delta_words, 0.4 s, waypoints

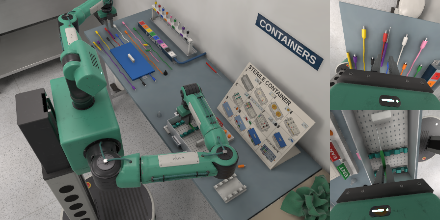R 116 1201 914, 1 100 0, -85 1 -52, 8. L -358 1217 1699, 1 100 0, 85 0 52, 22. Base. Camera 1274, 0 77 63, 100 0 0

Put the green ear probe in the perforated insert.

R down 22 near 1 tipaway 0 close 7 L up 1 B500500500
